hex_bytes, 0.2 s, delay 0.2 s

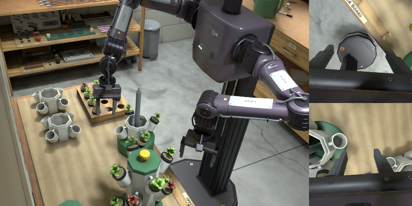R -133 914 1077, -2 97 -24, -97 -8 -25, 55. L 239 950 875, 0 100 0, -94 0 34, 110. Base. Camera 1138, 5 62 78, 100 -8 0

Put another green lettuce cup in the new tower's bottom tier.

5B582480B84B89C7B180580080080080080080000A800800800
